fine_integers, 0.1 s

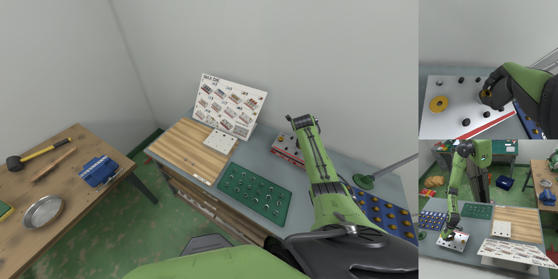R 498 -561 90, 0 -3 -100, 9 -100 3, 15, tips 16 32 123, 25 61 125, 5 62 124, -10 43 56. Base. Camera 123 -9 676, 63 -10 -77, -15 -99 0
49774,-56147,9001,31045,1404,-64,1478,1588,3214,12325,2505,6133,12536,537,6250,12448,-995,4304,5601,0,0,0

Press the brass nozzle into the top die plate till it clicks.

49627,-56329,8008,31085,1374,-251,49,1991,6617,10687,2064,4160,11725,515,4540,11656,-994,4312,5603,2,0,1
